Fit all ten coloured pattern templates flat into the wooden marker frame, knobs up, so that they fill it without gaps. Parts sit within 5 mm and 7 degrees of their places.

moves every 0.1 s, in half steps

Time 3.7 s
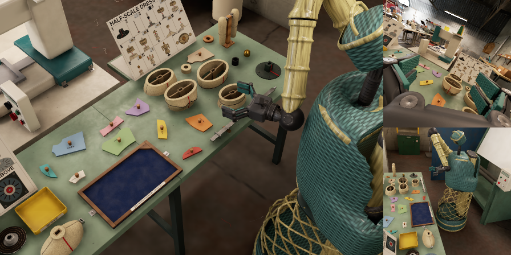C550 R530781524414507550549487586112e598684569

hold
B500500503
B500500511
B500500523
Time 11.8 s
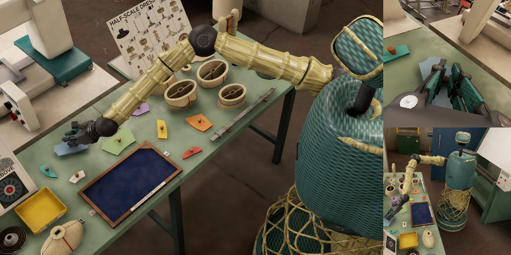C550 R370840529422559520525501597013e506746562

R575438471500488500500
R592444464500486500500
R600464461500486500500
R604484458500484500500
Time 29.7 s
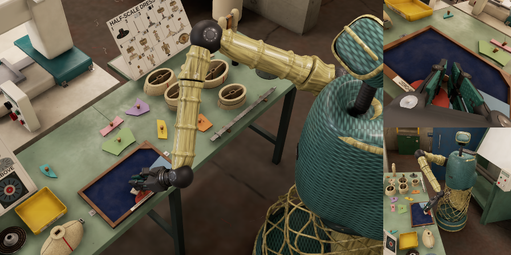C550 R442843476426561529536501593013e508732547

hold
hold
hold
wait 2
R500500500500500500510
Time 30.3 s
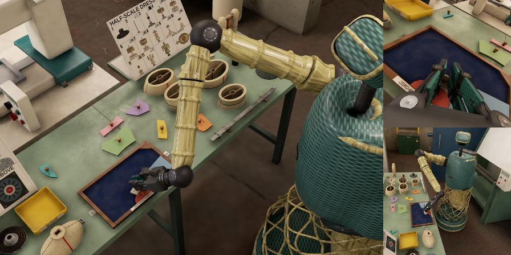C550 R442843476426561529536501593013e508732548

R500500500500500500507
hold
hold
R500494500
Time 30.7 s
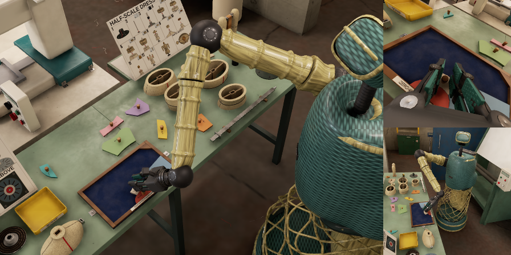C550 R442843476426561529536501593020e508732548

R500486500
R500474500
R500462500
R500464500
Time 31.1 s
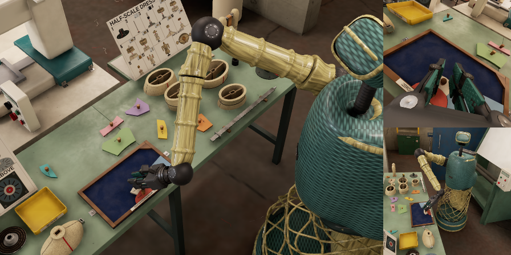C550 R442838476426561528536501593020e510728549

R500482500
hold
hold
hold
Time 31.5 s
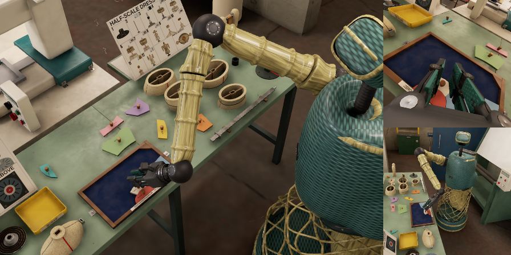C550 R442836476426561528536501593020e511727549

R496484512500506500540
R488468528500512500540
R475462554499520497540
R466468577498528495540
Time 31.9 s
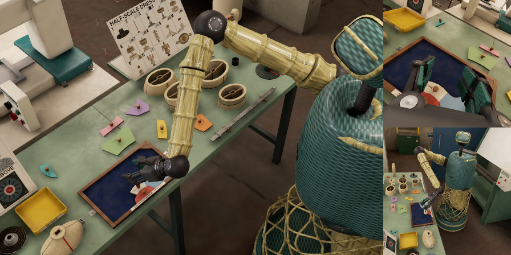C550 R439830482429562535544501590067e512724553

R459482594496536494540
R456496601496540496534
R455502603497540496500
R455500603498540495500
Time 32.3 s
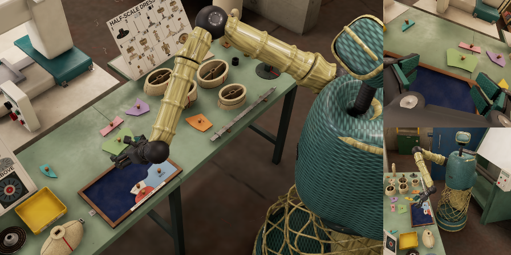C550 R430828504444565551568501574112e513727561

R455498603496540496500
R455502603496538496500
R455508603496538496500
R455514603496540498500
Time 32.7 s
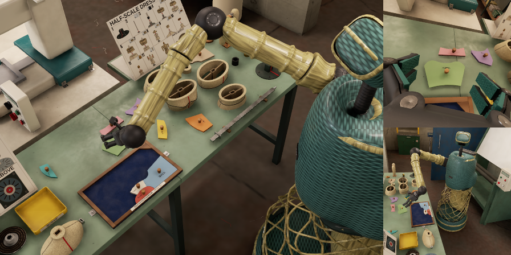C550 R420829526463570562586500550112e512733568

R456526601496540498500
R457536599495538497500
R459542594496536500500
R465540583496532500500
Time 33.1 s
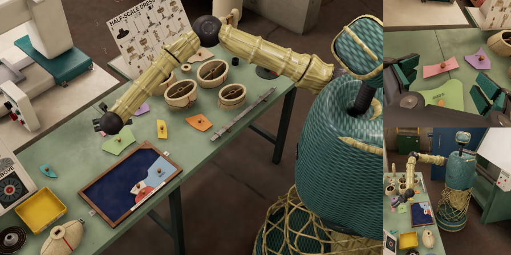C550 R411836548484573567597500523112e509744571

R475530559497522501500
R484518537499514502500
R493508514
hold
